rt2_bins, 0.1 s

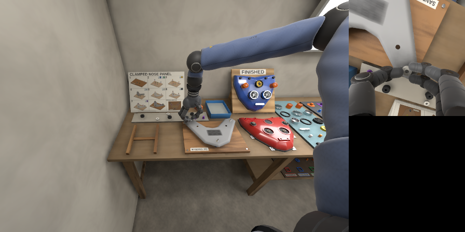R 710 -219 80, 0 1 -100, -17 99 1, 10, tips 0 -19 159, 15 13 160, -15 15 160. Base. Camera 141 -20 600, 76 -13 -64, -17 -99 0

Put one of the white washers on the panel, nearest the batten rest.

0 128 128 126 128 128 128 255 128 128 128 128 128 128 128 128 128 128 128 128
